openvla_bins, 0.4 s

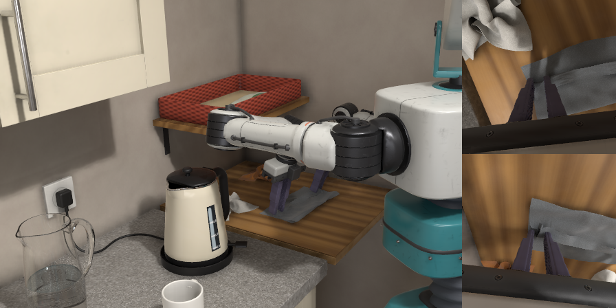R 268 101 1668, -24 83 50, -58 29 -76, 20. L 132 155 1533, -12 86 50, 75 -25 61, 20. Base. Camera 672, -4 -94 -33

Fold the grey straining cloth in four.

118 126 135 136 124 139 39 118 126 134 142 124 139 39 128 128 128
